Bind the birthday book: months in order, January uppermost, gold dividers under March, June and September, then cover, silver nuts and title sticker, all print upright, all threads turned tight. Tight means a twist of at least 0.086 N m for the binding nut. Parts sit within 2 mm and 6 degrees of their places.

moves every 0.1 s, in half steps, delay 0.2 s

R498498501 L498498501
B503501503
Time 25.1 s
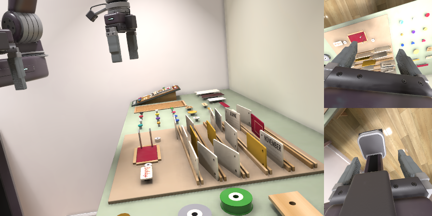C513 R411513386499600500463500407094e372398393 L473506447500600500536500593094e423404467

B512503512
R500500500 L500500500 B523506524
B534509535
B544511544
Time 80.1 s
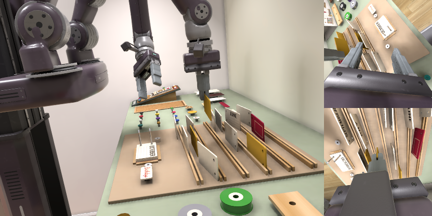C513 R526539428499600503600501498002e483429417 L488532447505571429437557552070e477423489

R475498507515532509500 L497498500503526475500
R475498507515534509500 L497498500503526475500
R475500507514534512500 L497498500502526473500
R477500506514532512500 L497498500500526474500
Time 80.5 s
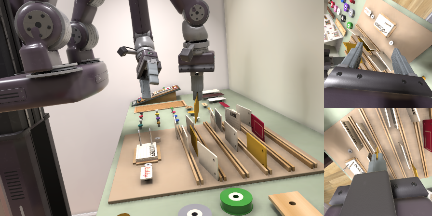C513 R521539430494599515595510472002e481428413 L488532447505571430464567565070e476422489

R477498506514532512500 L500498500501522479500
R475498507514532512500 L500500500501518482500
R476498509516532513500 L497500500501512489500
R477498506514532514500 L497498500501506494500
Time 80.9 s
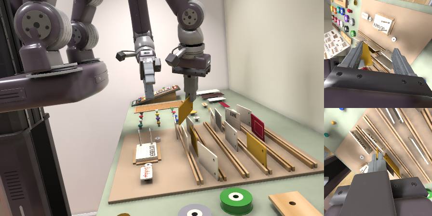C513 R516539431491596526586521453002e481428411 L488532447505571429487570570070e475423490

R477498506514530514500
R476498509514530514500
R478498507514530514500
R478498507514530514500
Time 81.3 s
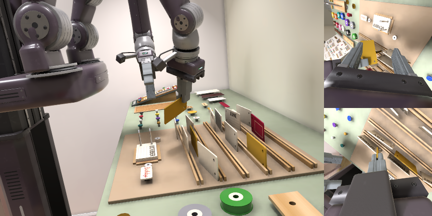C513 R512539433489592539569535436002e480428408 L488532447504571429496571571070e475423490

R477498506514530514500
R477498506514530514500
R478498507515530516500 L499500498
R478498507515528516500 L498504497
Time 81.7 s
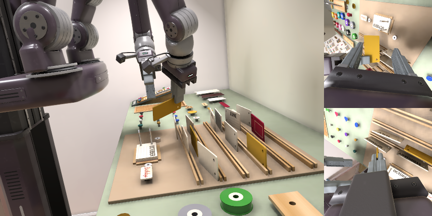C513 R507539434490586551548549427002e479429405 L488532447504571429495571571070e475423490

R478498507515528516500 L498508491
R479498506515528516500 L500512487
R479496506515524516500 L497514487
R481496505513520513500 L497512487
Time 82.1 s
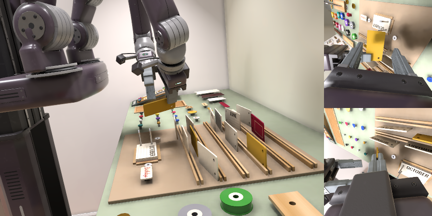C513 R502539436493578562524562425002e479430402 L488533445504571429495571571070e476424489

R488498504509512508500 L498508488
R492498503504506505500 L498504494
R496498501501504502500
L498500501
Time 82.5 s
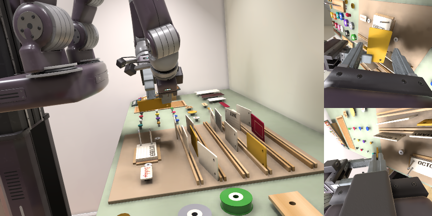C513 R499539436495571570506570429002e479432399 L488536442504571430495571571070e477427486

hold
hold
L502504496
L505510491
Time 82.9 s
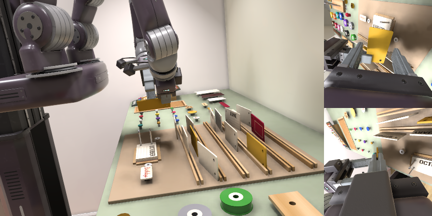C513 R499538436496571570504571429002e478432399 L488537442504571430495571571070e478427485

L504514486
L500516484
L500512487499500498500
L499506493
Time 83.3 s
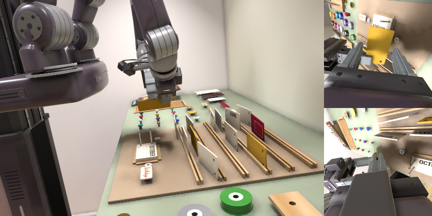C513 R499539436496571570504570429002e478432399 L490539440504571430495571571070e479429483

hold
hold
L498498501500500500481
hold
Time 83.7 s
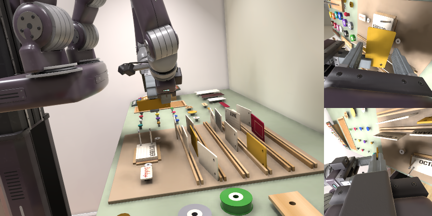C513 R499538436496571570504571429002e478432399 L490541438505570429496571570070e480431482

hold
hold
hold
hold
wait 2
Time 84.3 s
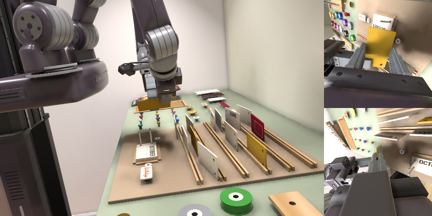C513 R499538436496571570504571429002e478432399 L490541438504571429496571570055e480431482

hold
hold
R498498501500500500512
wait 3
R499496498
R498490491
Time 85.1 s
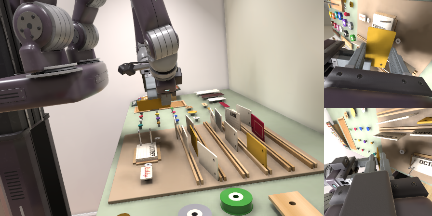C513 R499538436496571570504571429014e478432399 L490541438504571429496571570055e480431482

R498482481498500501500
R499474473497502502500
R504476469495508507500 L497500500501498502500
R504490473493516513500 L496500495503494508500
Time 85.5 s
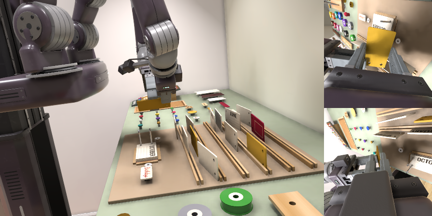C513 R499536433496571570503570429014e477430398 L490541438504570429496571570055e480431482

R508500478489522519500 L495502491507490515500
R509506480486524521500 L493504488510486523500
R507506479486524521500 L492504486514484527500
R507506479488526520500 L490504485517482528500
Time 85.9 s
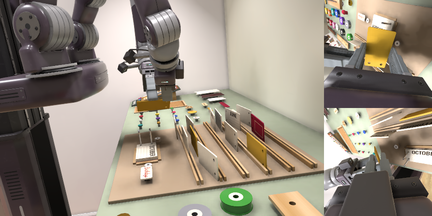C513 R501534427496576565483563424014e476427396 L489542436501574433482566573055e479430479

R505506481489526519500 L489504483516480526500
R506506482488526517500 L491504482517478525500
R508504481487526518500 L492504483517476525500
R508504481487526518500 L492504486517476522500
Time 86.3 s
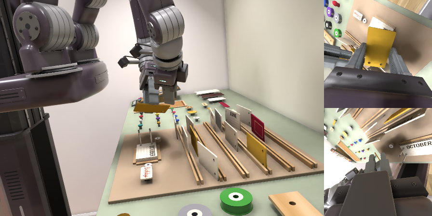C513 R503536423497581559462554425014e477426395 L488543433495581441462553576055e478429474

R508506481487528516500 L492504486519476521500
R507506479487530516500 L492504483521474519500
R507506479487530516500 L491504482519472518500
R509504480487530516500 L492504483520472515500
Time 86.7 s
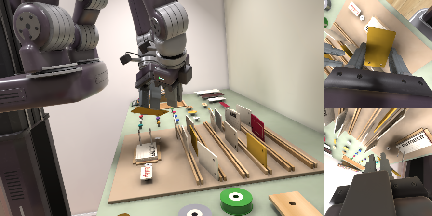C513 R505537418497586551440539430014e478425395 L487544429491587452440533573055e475427468

R507504479487530516500 L493504485520472515500
R507506479486530514500 L493504485520470512500
R508506481487530513500 L493504485520470509500
R508504481487530513500 L492502483520470509500
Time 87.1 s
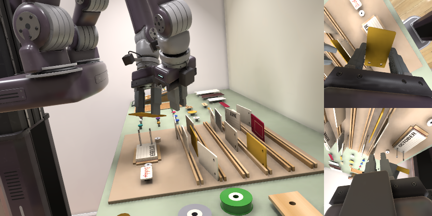C513 R507539413497590543421524443014e479424395 L486546425489593464423515562055e473427462

R508504478487532513500 L492502483519468508500
R508504478486534511500 L493504485519466505500
R508506478485534510500 L493504485521466504500
R507506479486532508500 L495504484520466502500
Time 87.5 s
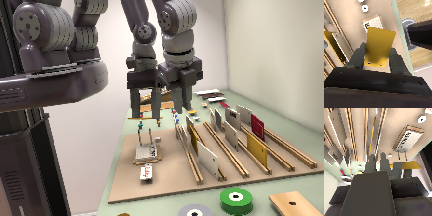C513 R509540408497594534408511462014e481423395 L484547421490597476410501543055e469428456

R507504479486534508500 L495502484519466498500
R508504478486534508500 L495502484518466496500
R508504478488534507500 L495506484518466496500
R509504480487536506500 L494512487516468495500
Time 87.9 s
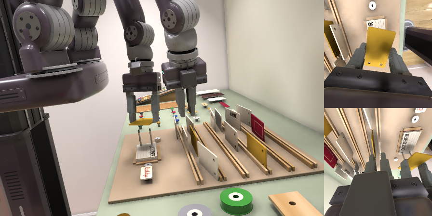C513 R512542403498597524401501487014e483423395 L484548417494599489402496519055e466430451

R508506478487536506500 L496516488512472493500
R508504478487534506500 L497520492508480494500
R508504478487536503500 L496518495505488496500
R509504480486536501500 L497510500502494499500
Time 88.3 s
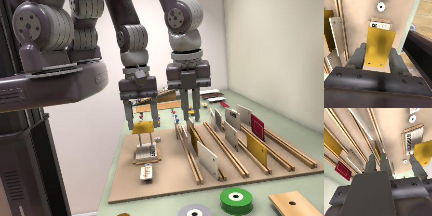C513 R514544397498599514402496517014e485424395 L483552413499600500400499495055e462435444

R508504481487534503500
R508504481487534500500 L497500502
R506502482489530499500
R504502486492522499500
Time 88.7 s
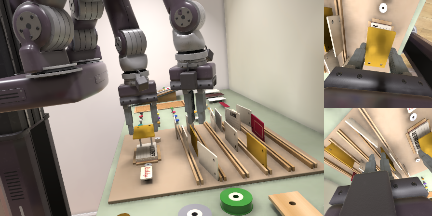C513 R516545393499600506408497540014e487424395 L483553413500600500400500493055e462436443

R502500493494514499500 L498498501
R499498498
hold
R498498501
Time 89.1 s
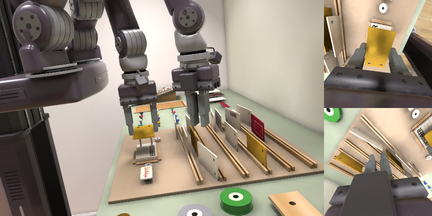C513 R518546390500600500415500553014e488425396 L483553413499600500400499493055e463436443

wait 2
L497504502
L497510502
L498518501
L498528501
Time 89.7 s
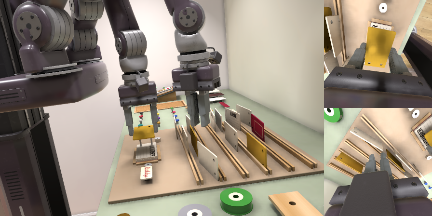C513 R518546390500600500415500553014e488425396 L483555413499600501400499493055e463437442

L498538501
L498542501
L498536501
L497524502
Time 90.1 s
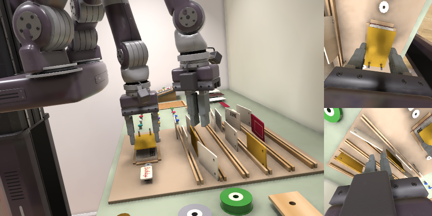C513 R518546390500600500415500553014e488425396 L483562413499600501400499493055e464442440

L497512502
hold
hold
L498498501498500501510
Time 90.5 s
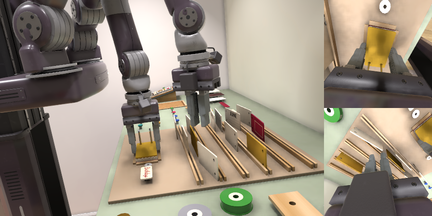C513 R518546390500600500415500553014e488425396 L483566413499600500400499493055e465446438

hold
hold
hold
hold
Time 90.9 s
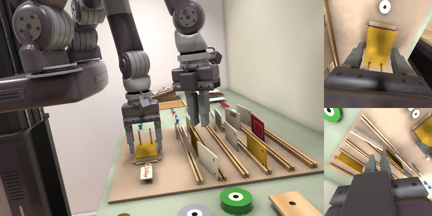C513 R518546390500600500415500553014e488425396 L483566413499600500400499493065e466446439

L497498502500500500492
hold
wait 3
L498484501
L498466501
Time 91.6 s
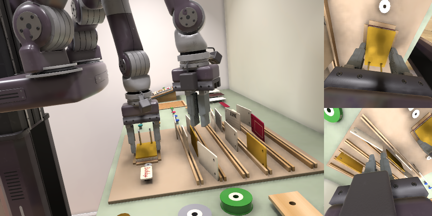C513 R518546390500600500415500553014e488425396 L483566413499600500400499493057e466446439

L500442503
L499426508497502500513
R497498505 L503430526495506504500
R494498512500496500500 L510446545489512509500
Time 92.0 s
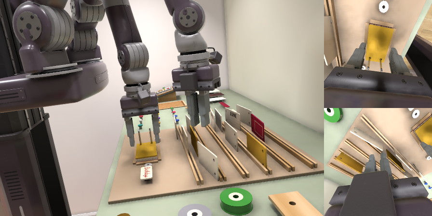C513 R518546390500600500415500553014e488425396 L483559413499600500400499493057e464440441

R489500537500488500500 L516462569480518511500
R483502562500478500500 L523474584473520508500
R475502581498472501500 L526478587470520504500
R471502589500468500500 L523480584470520498500
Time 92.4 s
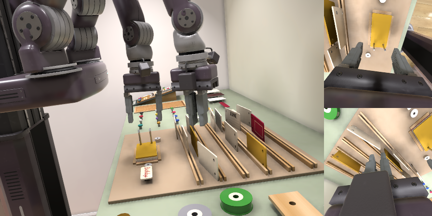C513 R516546393500600500413500549014e488424398 L485547422494599491400494502070e466428453

R470502590500466500500 L524480581470520491500
R470504590500466500500 L524480578470518485500e528486583
R473504588502468499500 L525480577472516481500e525490580
R475504581503472500500 L527482573474516477500e521492578
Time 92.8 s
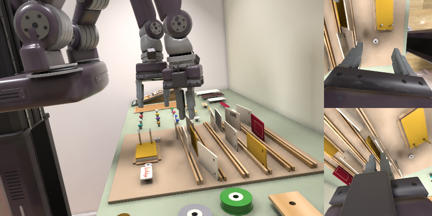C513 R511547412500600499404500527014e486424410 L490542441492595469402497517070e474423471

R480508567501476502500 L526484568478514472500
R483510552501480502500 L525482567482510468500
R487512536503488500500 L524482565485508466500
R492512522502494499500 L524482563487508464500
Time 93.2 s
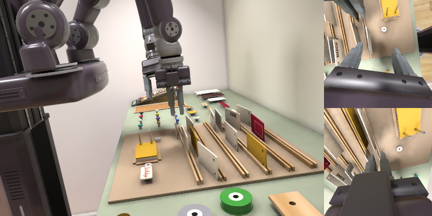C513 R506548429500600499400500506014e485424423 L496538458503587450405519526070e478421489

R495508509500496500500 L524484563491506463500
L524484563494504464500
L521484555497504467500
L518488545500502472500
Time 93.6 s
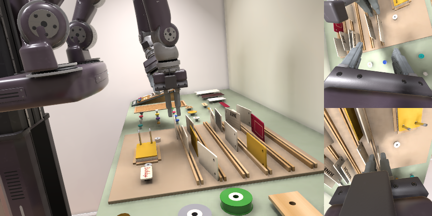C513 R504551435500600499400500499014e485427427 L502534474525577441417549528070e476422508

L510492525501500482500
L503496508
R499500498 L500498500
hold
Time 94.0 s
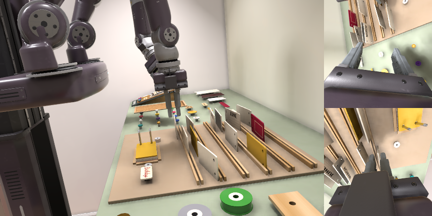C513 R504551435500600499400500499014e485426427 L505532482537570440427563528070e475423514

hold
hold
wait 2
L499498496
hold
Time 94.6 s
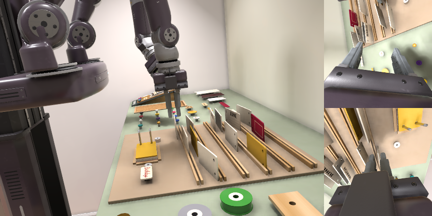C513 R504551435500600499400500499014e485427427 L506532482538571440427563528070e475423514

hold
hold
R498506507502500499500
R497514515
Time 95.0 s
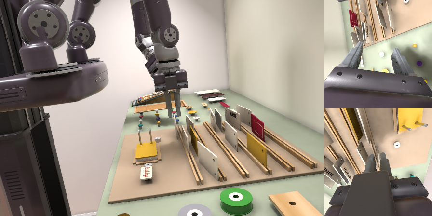C513 R504551435500600499400500499014e485427427 L506532482537571440427563528070e475423514

R497524512
R499532506
R498534501
R497526500
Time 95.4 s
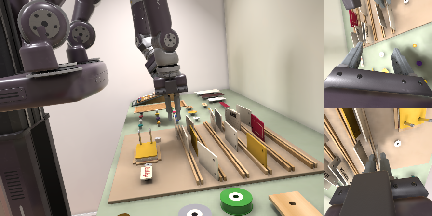C513 R504555437500600500400500499014e487429429 L506532482537571440427563528070e475423514

R500514500502500499500
R499506498
hold
hold
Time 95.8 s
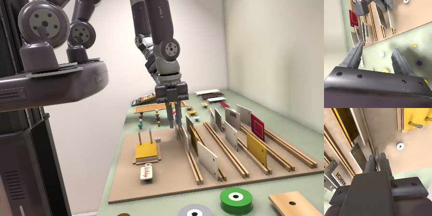C513 R504561437500600500400500499014e490435431 L506532482537571440427563528070e475423514

hold
R497498500500500500486
hold
hold
hold
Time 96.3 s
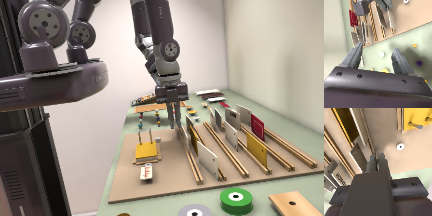C513 R504561437500600500400500499002e490435431 L506532482537571440427563528070e475423514

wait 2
R499482498 L497498500502504496500
R499460498 L497498500505510491500
R497436500 L497498500509516485500
R497420500 L497500500512522483500
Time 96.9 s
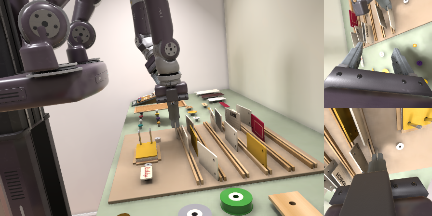C513 R504558437500600500400500499002e488431430 L506532482538570440429564530070e474423514

R497428500501496502500 L497500500514524479500
R497448500504490505500 L499498498514526476500
R496474498508482507500 L499498498514524479500e500500500
R496490498512474506500 L499498498512522483500
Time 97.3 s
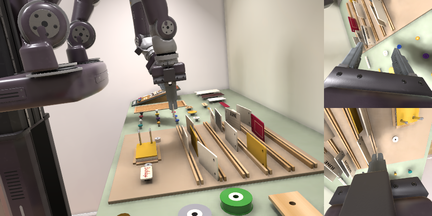C513 R504544437501600501400501497002e480422426 L506532482538571440443569545070e474423514

R494498499514468504500 L499500498507516487500
R493498498515466503500 L497500500505510491500
R493498498517466502500
R492498499518466501500
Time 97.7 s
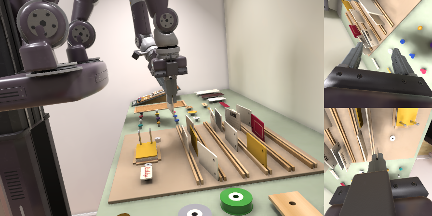C513 R503541437495600508402497479002e479420422 L506532482537571440461571559070e474423514

R493498498518466501500 L499498498
R493498498519466498500
R494498499520466497500
R494496499519468495500
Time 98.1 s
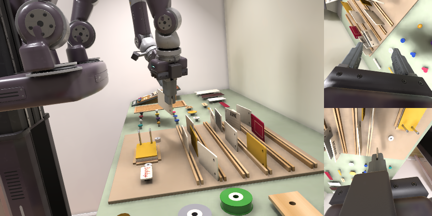C513 R502541437490597520411500455002e480421418 L506532482537571440463571560070e474423514

R493496498519468492500
R494498499521468491500
R494498499520470489500
R494496499520472487500
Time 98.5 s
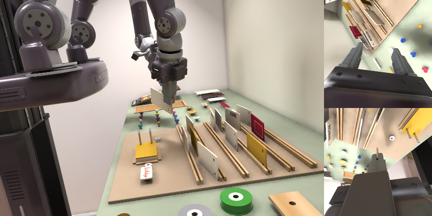C513 R501540437487594532425512435002e479423413 L506532482537571440463571560070e474423514

R494496499520472487500
R496496498519472485500 L496498498
R496496498519472482500 L492500486500504500500
R494496499521472481500 L486502470500510500500
